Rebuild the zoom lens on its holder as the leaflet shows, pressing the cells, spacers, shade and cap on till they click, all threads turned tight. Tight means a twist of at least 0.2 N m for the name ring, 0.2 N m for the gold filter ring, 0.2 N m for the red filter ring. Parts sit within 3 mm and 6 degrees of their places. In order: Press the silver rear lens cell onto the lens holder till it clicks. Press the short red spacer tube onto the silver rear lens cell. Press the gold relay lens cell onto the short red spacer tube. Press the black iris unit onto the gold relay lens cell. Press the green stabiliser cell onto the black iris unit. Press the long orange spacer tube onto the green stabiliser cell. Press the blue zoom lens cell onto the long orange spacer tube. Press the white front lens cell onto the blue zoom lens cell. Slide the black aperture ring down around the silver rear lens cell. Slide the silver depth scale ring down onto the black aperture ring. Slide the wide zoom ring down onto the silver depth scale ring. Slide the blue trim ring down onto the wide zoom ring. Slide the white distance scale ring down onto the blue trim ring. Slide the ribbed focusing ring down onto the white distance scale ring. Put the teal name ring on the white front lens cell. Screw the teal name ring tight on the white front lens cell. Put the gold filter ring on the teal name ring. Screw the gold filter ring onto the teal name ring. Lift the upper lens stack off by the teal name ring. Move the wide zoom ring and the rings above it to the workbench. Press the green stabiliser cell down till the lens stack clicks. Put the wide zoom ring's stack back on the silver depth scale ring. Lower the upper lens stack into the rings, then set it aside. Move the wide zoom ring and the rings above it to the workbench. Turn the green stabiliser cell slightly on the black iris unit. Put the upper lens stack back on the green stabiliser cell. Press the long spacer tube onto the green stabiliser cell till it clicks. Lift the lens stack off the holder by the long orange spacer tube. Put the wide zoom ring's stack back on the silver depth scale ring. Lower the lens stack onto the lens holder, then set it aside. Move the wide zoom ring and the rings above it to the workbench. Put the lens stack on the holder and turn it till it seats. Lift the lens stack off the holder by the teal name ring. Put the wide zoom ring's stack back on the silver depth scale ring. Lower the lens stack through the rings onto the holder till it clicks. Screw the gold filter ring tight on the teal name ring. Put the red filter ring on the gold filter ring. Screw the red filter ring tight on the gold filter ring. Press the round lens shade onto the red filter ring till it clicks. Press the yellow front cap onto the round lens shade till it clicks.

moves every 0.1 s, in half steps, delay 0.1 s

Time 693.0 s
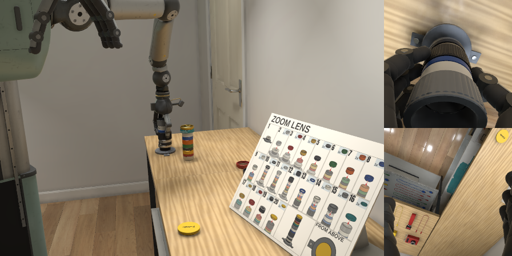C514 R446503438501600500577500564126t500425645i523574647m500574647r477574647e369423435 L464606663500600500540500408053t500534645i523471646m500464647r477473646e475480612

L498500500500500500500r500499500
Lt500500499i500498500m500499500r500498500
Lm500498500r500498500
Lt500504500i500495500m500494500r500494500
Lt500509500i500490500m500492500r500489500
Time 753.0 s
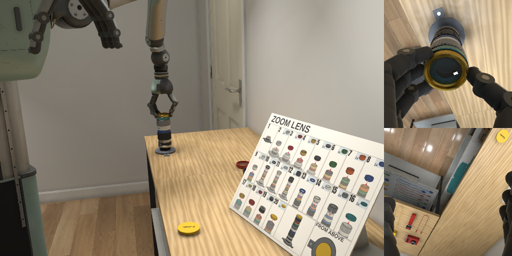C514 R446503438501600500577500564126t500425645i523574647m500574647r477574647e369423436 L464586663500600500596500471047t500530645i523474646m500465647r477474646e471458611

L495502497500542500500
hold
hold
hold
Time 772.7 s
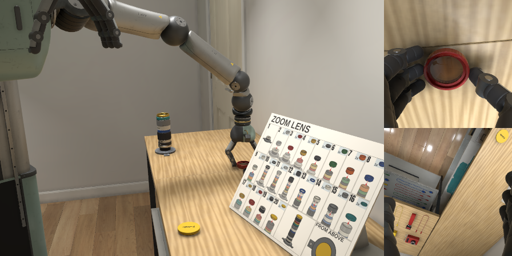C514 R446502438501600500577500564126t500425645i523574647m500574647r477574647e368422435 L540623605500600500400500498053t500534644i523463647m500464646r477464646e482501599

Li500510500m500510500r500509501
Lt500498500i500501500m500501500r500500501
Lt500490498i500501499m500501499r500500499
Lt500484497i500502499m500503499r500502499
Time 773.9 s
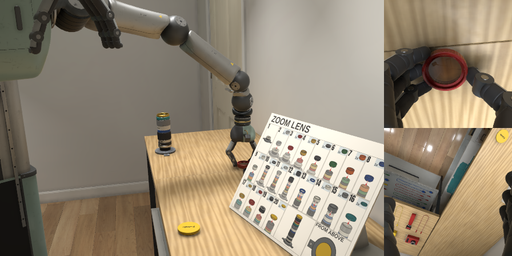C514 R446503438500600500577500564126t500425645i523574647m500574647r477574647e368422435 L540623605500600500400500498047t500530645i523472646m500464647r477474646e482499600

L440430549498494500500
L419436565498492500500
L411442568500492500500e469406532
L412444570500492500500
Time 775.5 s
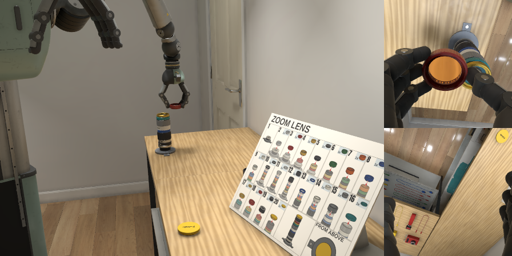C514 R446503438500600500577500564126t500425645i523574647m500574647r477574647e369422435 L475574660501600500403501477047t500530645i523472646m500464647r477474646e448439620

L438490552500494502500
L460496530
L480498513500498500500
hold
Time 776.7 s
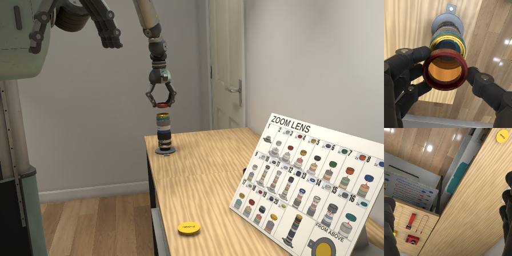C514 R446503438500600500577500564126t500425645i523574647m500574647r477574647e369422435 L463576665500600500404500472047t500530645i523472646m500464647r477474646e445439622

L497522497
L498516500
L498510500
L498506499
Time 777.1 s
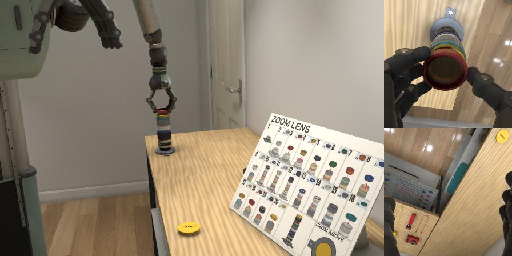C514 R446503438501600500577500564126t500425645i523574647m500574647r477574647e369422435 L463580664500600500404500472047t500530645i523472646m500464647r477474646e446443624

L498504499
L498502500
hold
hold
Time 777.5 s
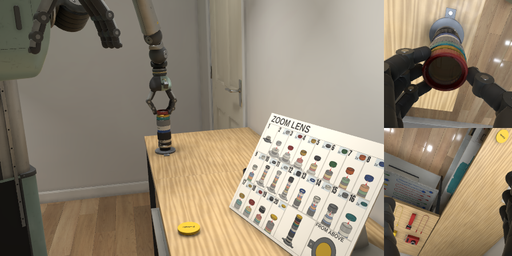C514 R446503438501600500577500564126t500425645i523574647m500574647r477574647e369422435 L463582663500600500404500472047t500530645i523472646m500465647r477474646e446444624

L498502500500534500500
L498502500500568500500
L498502500500578500500
L498502500500574500500
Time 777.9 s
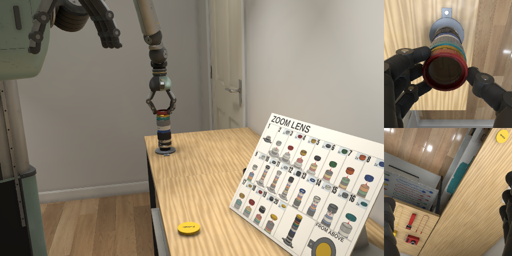C514 R446502438501600500577500564126t500425645i523574647m500574647r477574647e369422435 L463582664500600500401500490047t500530645i523472646m500465647r477474646e449444623

L498502500500546500500
L498502500500518500500
hold
hold
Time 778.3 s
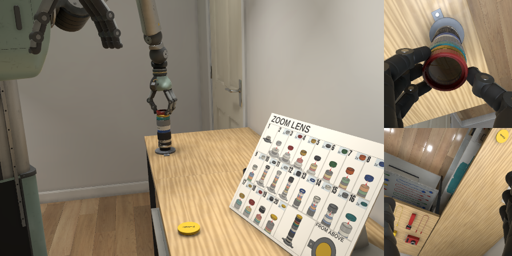C514 R446503438500600500577500564126t500425645i523574647m500574647r477574647e369422435 L463582664500600500405500532047t500530645i523472646m500465647r477474646e453445621

hold
hold
L498502500500530500500
L498502500500560500500
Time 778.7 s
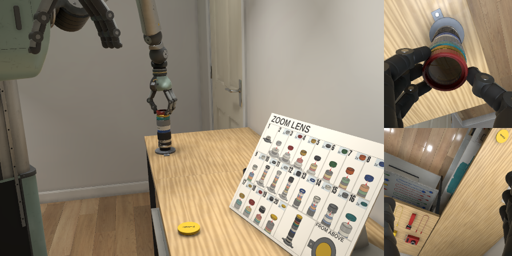C514 R446503438501600500577500564126t500425645i523574647m500574647r477574647e369422435 L463582664500600500406500534047t500530645i523472646m500465647r477474646e453445621

L498502500500570500500
L500502500500570500500
L500502500500570500500
L498502500498568500500e530520487
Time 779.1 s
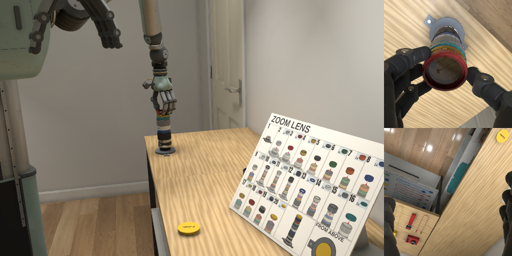C514 R446503438501600500577500564126t500425645i523574647m500574647r477574647e369422435 L464582664500600501435500576047t500530645i523472646m500465647r477474646e457447619

L498502500498542500500
L498502500500516500500
hold
hold
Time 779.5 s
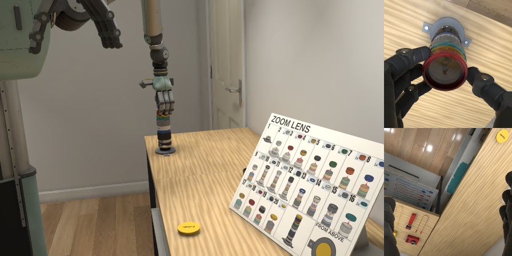C514 R446503438501600500577500564126t500425645i523574647m500574647r477574647e369422435 L464582664500600500457500590047t500530645i523472646m500465647r477474646e461449617

L498502499500534500500
L498502500500566500500
L500502500500578500500
L500502498500580500500
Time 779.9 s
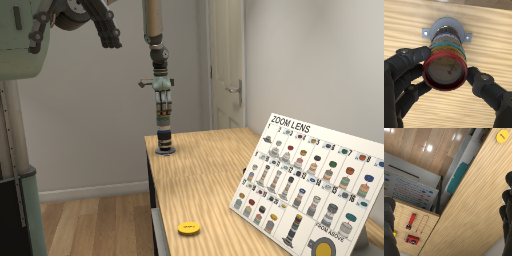C514 R446502438501600500577500564126t500425645i523574647m500574647r477574647e369422435 L464582664500600500486500599047t500530645i523472646m500465647r477474646e463450616

L500502498500580500500
L500502500500576500500
L498502500500548500500
L496502501500518500500
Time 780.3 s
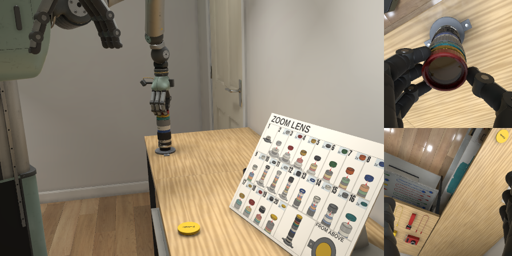C514 R446503438501600500577500564126t500425645i523574647m500574647r477574647e369422435 L464583664500600500541500591047t500530645i523472646m500465647r477474646e468453613

hold
hold
L498502499500534498500
L500502498500566498500
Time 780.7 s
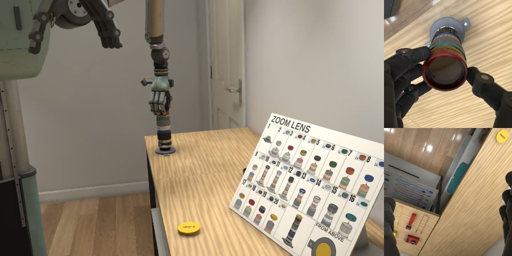C514 R446503438501600500577500564126t500425645i523574647m500574647r477574647e369422435 L464583664500600500544500590047t500530645i523472646m500465647r477474646e468453613

L500502498500580500500
L499502496500580500500
L497502497500580500500
L497502497500576500500
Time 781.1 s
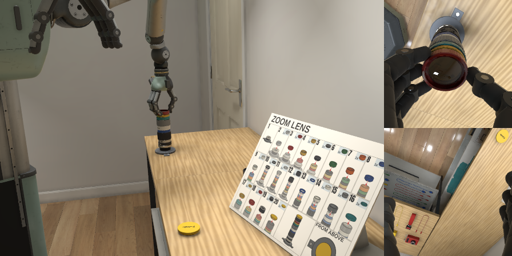C514 R446503438501600500577500564126t500425645i523574647m500574647r477574647e369422435 L465583663500600500588500548047t500530645i523472646m500465647r477474646e471455611

L498502499500546500500
hold
hold
L496502499500534498500
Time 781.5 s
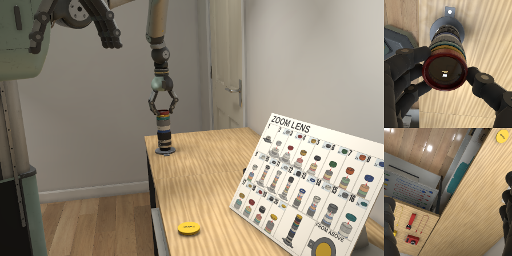C514 R446503438501600500577500564126t500425645i523574647m500574647r477574647e369422435 L465583663500600501598500522047t500530644i523472646m500465647r477474646e473457609

L498502499498568499500
L497504497498580500500
L495504497500580500500
L495502497500580500500
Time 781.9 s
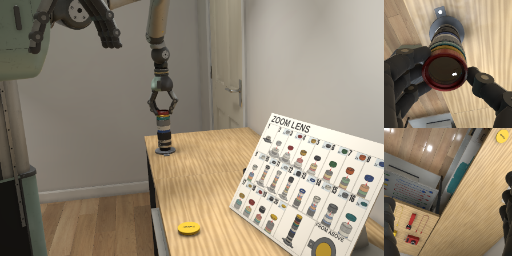C514 R446502438501600500577500564126t500425645i523574647m500574647r477574647e369422435 L464583663500600500597500475047t500529644i523472646m500465647r477474646e474459608

L495504497500574500500
L496504499500546498500
hold
hold
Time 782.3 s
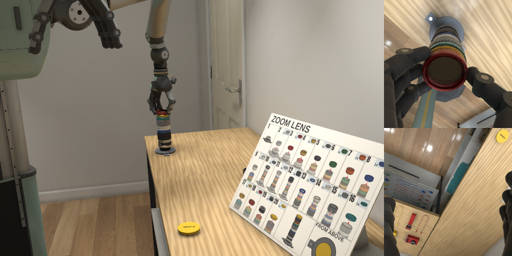C514 R446503438501600500577500564126t500425645i523574647m500574647r477574647e369422435 L464583662500600501578500437047t500529644i523472646m500465647r477474646e476460607

hold
L498504499498528500500
L495502497498556500500
L495502497500566500500
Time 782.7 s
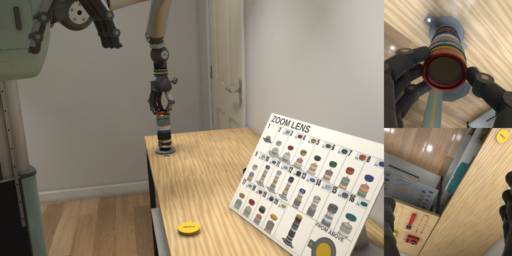C514 R446503438501600500577500564126t500425645i523574647m500574647r477574647e369422435 L464583662500600500568500427047t500529644i523472646m500464647r477474646e476461607

L494504499500568500500
L494504499498568500500
L494502499498568500500
L494504499498566500500
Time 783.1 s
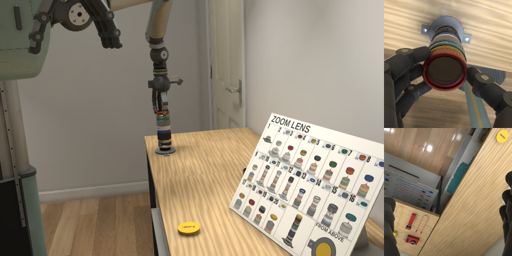C514 R446503438501600500577500564126t500425645i523574647m500574647r477574647e369422435 L463583662500600500525501403047t500529644i523472646m500465647r477474646e477462606

L494504499498562500500
L496504499500538498500
L496504499500514498500
hold
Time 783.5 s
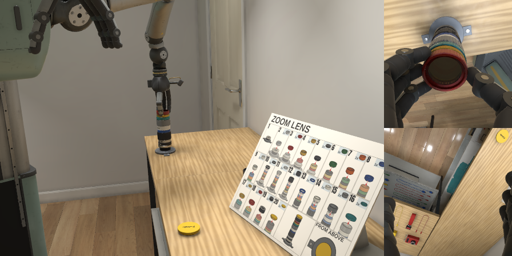C514 R446503438501600500577500564126t500425645i523574647m500574647r477574647e369422435 L463583662500600501490501401047t500529644i523472646m500465647r477474646e478464606

hold
L496502499t500489497i500504499m500512498
L496500501t500496500i500501500m500504500r500501500
Lt500501500i500499500m500499500r500499500
hold
Lt500501500i500499500m500499500r500499500
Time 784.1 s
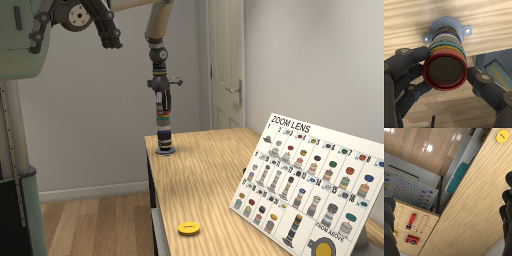C514 R446503438501600500577500564126t500425645i523574647m500574647r477574647e369422435 L463583662500600500489500401049t500530645i523471646m500464647r477474646e478464606

Li500499500r500498500
Lt500503500i500497500m500497500r500496500
Lt500508500i500492500m500493500r500491500
Lt500510500i500491500m500492500r500490500
Lt500507500m500496500
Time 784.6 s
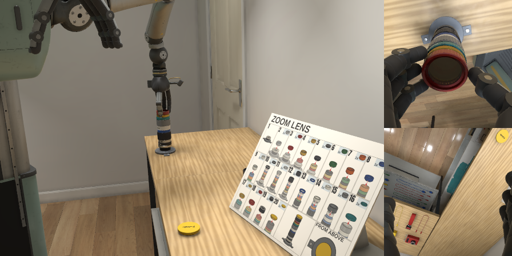C514 R446503438501600500577500564126t500425645i523574647m500574647r477574647e369422435 L463583662500600500489500401059t500535645i523466646m500459647r477467646e478464606

Lm500500499
L498498500500494500500t500502500r500497500
L500498500500458500500t500504500i500497500m500499500r500496500
L500498500500418500500m500499500
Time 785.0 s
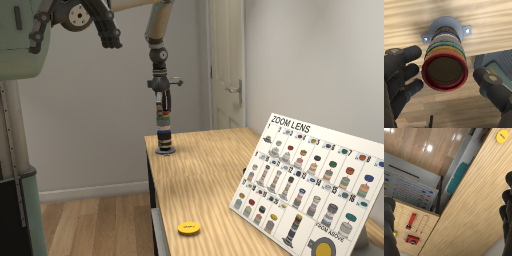C514 R446503438501600500577500564126t500425645i523574647m500574647r477574647e369422435 L463583662500600500495500400066t500541645i523461646m500457646r477461646e478464606

L500498500500400500500
L500498500500398500500m500501500
L500498500500396500500m500502500
L500498502500396500500e488484509
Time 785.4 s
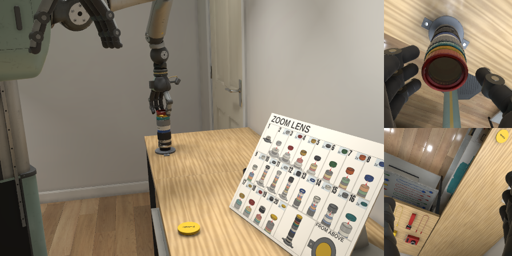C514 R446503438501600500577500564126t500425645i523574647m500574647r477574647e369422435 L464583662500600500565500424069t500543645i523459646m500456646r477459646e477462607

L500498502502398500500
L499498502502398500500
L497498505500396500500
L499498504500396500500
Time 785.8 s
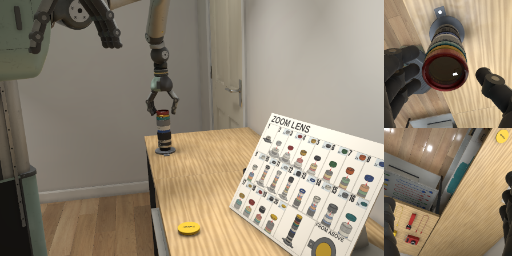C514 R446503438501600500577500564126t500425645i523574647m500574647r477574647e369422435 L464583663500600500600500491068t500544645i523459646m500458647r477459646e474458608

L499498504500396500500
L495498503500396500500
L497498503500398500500
L495496503500396500500
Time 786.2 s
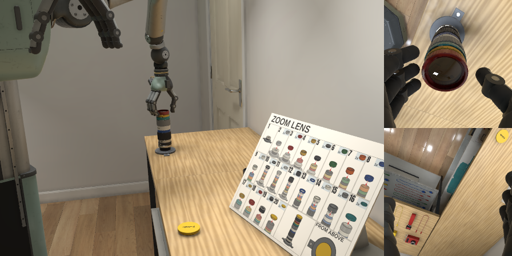C514 R446503438500600500577500564126t500425645i523574647m500574647r477574647e369422435 L464583663500600500582500557068t500544645i523459646m500458647r477459646e471456611

L495496503500396502500
L494498501500398502500
L494498501502398500500
L494500499502396500500
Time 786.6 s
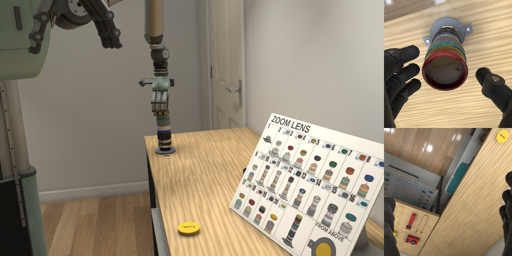C514 R446503438500600500577500564126t500425645i523574647m500574647r477574647e369422435 L464582664500600500508500600068t500544645i523459646m500458647r477459646e467452613

L494498501500398500500
L494498499500396500500
L496498499500398500500
L495498497500398500500
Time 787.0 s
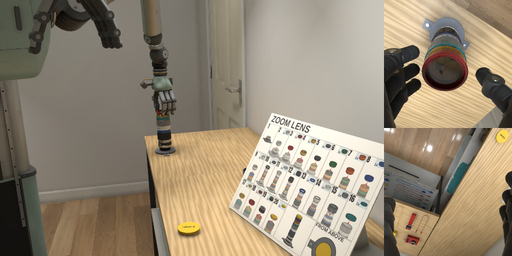C514 R446503438500600500577500564126t500425645i523574647m500574647r477574647e369422435 L463582664500600500443500582068t500544645i523459646m500458647r477459646e460448617

L495498497500396500500
L496498499500396500500
L496498499500398502500
L496498499500406502500t500498500i500502500m500502500r500502500
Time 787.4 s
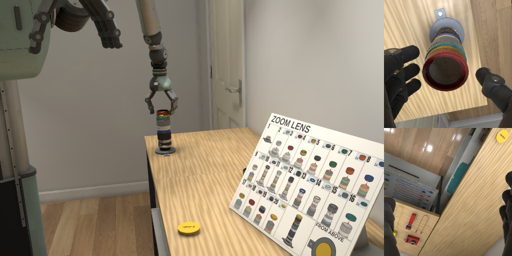C514 R446503438500600500577500564126t500425645i523574647m500574647r477574647e369422435 L463582664500600500402500518068t500544645i523459646m500458647r477459646e452445621

L498498499500440500500t500497500i500501500m500501500r500501500
Lt500492500i500504500m500504500r500504500
Lt500499500i500501500m500501500r500501500
Lm500501500
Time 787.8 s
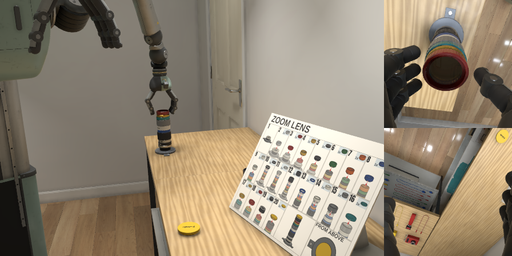C514 R446502438501600500577500564126t500425645i523574647m500574647r477574647e369422435 L463582664500600500404500472062t500540645i523461646m500460647r477461646e447444624

Lt500502500
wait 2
Lt500497500i500503500m500503500r500503500
L496498501i500501500m500501500r500501500
Lt500492499i500504500m500504500r500504500
L496498499t500498500i500502500m500502500r500502500
Lt500496500i500505500m500506500r500505500
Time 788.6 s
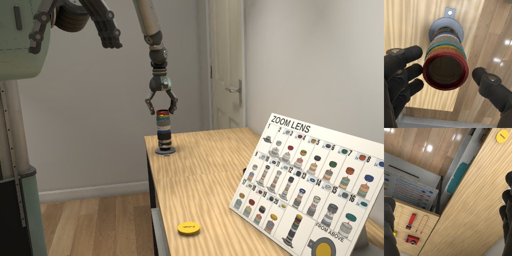C514 R446503438501600500577500564126t500425645i523574647m500574647r477574647e369422435 L463582664500600500404500473059t500538645i523462646m500462647r477462646e447444624

Lt500496500i500507500m500508500r500508500
Lt500495500i500510500m500499500r500510500
Lt500495500i500505500m500499500r500505500
Lt500495500i500505500r500505500
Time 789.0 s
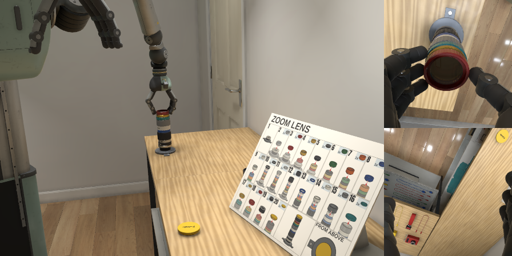C514 R446503438500600500577500564126t500425645i523574647m500574647r477574647e369422435 L463582663500600500404500473051t500534645i523469646m500465647r477470646e447444624

Lt500499500i500501500m500502500r500501500
Lt500494498i500504499m500506499r500503499
Lt500488497i500507499m500509499r500505499
Lt500486496i500508498m500510498r500507498
Lm500509499
Lt500486497i500509498m500510499r500507499
